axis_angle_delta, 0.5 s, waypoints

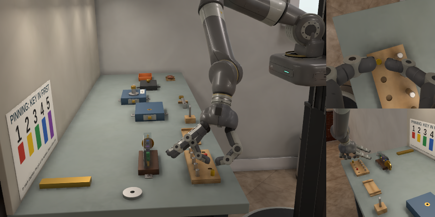R 533 390 54, 27 46 -84, 91 -42 6, 13, tips 0 -19 158, 30 122 159, 0 17 160, -30 123 158. Base. Camera 791 1256 504, -13 -95 -30, -99 14 -3

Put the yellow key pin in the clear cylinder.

position: 0.0 0.0 -2.3; rotation: 0.92 0.07 -0.39 0.2; gripper: 1.2; thumb: 0.0 0.0 0.0; index: 0.0 0.3 -0.3; middle: 0.0 0.0 0.0; ring: 0.0 0.2 -0.2
base: 0.0 0.0 0.0
